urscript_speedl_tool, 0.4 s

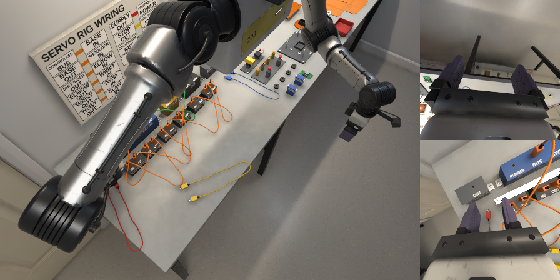R -354 852 416, -32 79 52, 82 -4 57, 44. L 503 816 543, 0 100 0, -61 0 -79, 94. Base. Camera 1760, 0 86 51, 100 0 0

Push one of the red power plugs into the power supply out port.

speedl(in_tool([-0.049, -0.032, 0.004, -0.02, 0.26, 0.09]), a=5) # right
rq_move(136) # right
speedl(in_tool([0.000, 0.000, 0.000, 0.00, 0.00, 0.00]), a=5) # left
rq_move(0) # left
set_base([0.000, 0.000, 0.000])
